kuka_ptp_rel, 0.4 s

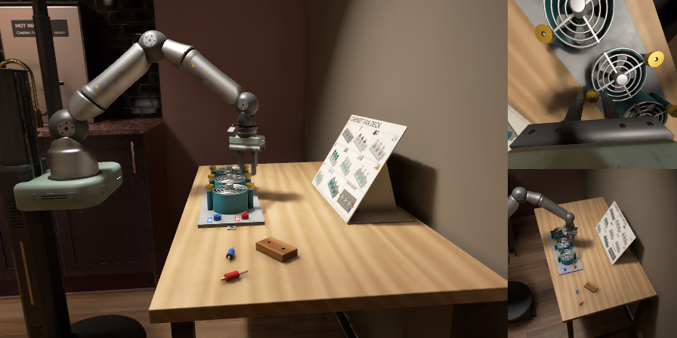R joints -15 44 -26 89 23 53 100, 617 -30 99, 0 1 -100, -87 49 0, 33. Torso joints 531. Camera 559 -1179 374, 7 97 -23, 100 -7 -2

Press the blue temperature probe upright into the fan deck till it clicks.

PTP_REL {A1 0.93, A2 -1.16, A3 -4.36, A4 -0.84, A5 -6.79, A6 2.05, A7 -2.97}
